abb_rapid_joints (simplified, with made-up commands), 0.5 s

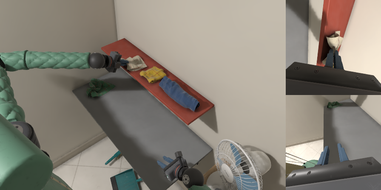R joints 63 47 -86 122 -84 33 -36, 581 37 156, -6 84 -53, 100 7 0, 28. L joints 84 93 -89 123 39 -40 -31, 720 579 353, 87 5 -48, 48 3 88, 4. Torso joints 748. Base. Camera 208 -330 1164, 39 57 -72, 82 -57 0
T_ROB_R: MoveAbsJ [62.7,46.9,-85.9,121.6,-84.1,33.4,-36.4], v10, fine, tool0;
T_ROB_R: g_MoveTo 28.1;
T_ROB_L: MoveAbsJ [84.4,92.8,-89.3,122.9,38.5,-39.8,-31.2], v10, fine, tool0;
T_ROB_L: g_MoveTo 3.9;
Set_torso [748.4];
Set_base [0.0,0.0,0.0];

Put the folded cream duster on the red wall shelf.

T_ROB_L: MoveAbsJ [83.4,91.3,-89.9,121.2,35.6,-38.6,-29.0], v40, fine, tool0;
T_ROB_L: g_MoveTo 0.0;
